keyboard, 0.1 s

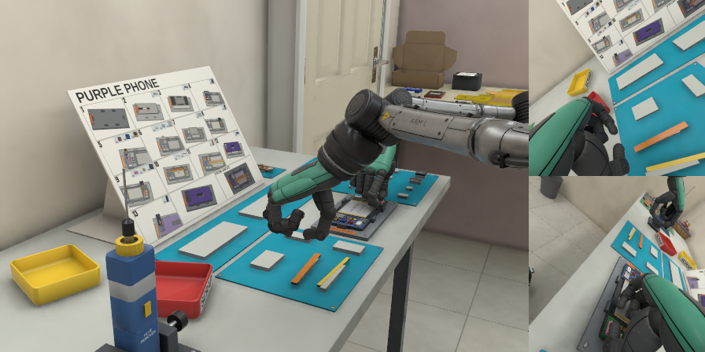R 232 399 1021, -4 100 -3, -48 -4 -87, 10, tips 18 29 105, 18 65 108, 6 43 74, -10 40 66, -22 39 59. L 51 336 714, 0 100 0, 94 0 -35, 6, tips 18 -32 106, 18 -62 108, 7 -44 74, -10 -40 66, -21 -39 60. Base. Camera 1263, 0 31 95, 100 -1 0

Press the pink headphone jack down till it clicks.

R> d1 f4 s1 thumb -1 0 0
